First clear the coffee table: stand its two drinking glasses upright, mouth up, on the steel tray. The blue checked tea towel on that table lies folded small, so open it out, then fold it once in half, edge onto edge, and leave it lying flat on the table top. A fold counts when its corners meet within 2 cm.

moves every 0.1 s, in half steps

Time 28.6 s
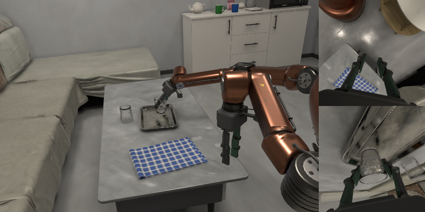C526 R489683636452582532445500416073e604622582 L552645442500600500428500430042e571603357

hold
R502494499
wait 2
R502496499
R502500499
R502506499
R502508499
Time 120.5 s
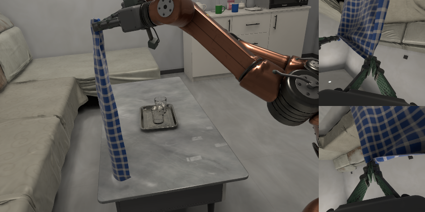C526 R438542548411540520478500403002e565572542 L452532460417518553446501416002e574570391

hold
hold
hold
hold
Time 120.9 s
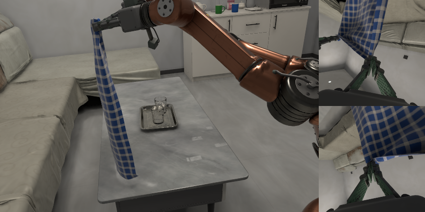C526 R438542548411540520478500403002e565572542 L452532460417518553446501416002e574570391

hold
hold
hold
hold
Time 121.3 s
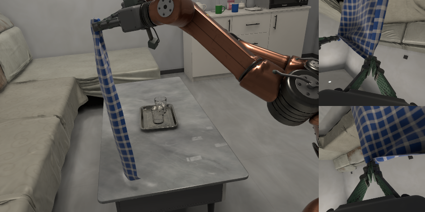C526 R438542548411540520478500403002e565572542 L452532460417518553446501416002e574570391

hold
hold
hold
hold
